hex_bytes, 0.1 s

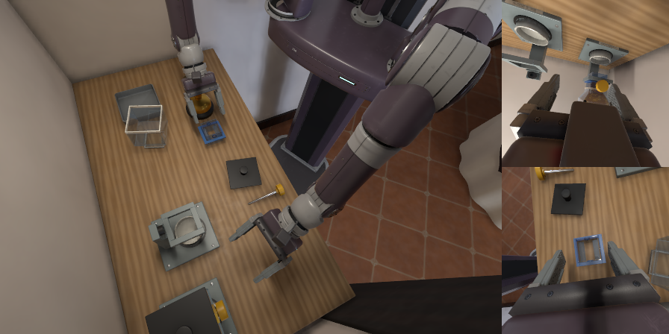R -91 649 509, 26 81 -52, -90 2 -43, 80. L 34 601 71, -67 61 -43, 55 1 -84, 94. Base. Camera 757, 6 89 45, 100 -7 0

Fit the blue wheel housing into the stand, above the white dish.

80080080080080080026281A88E7F97D780B7E5011800800800
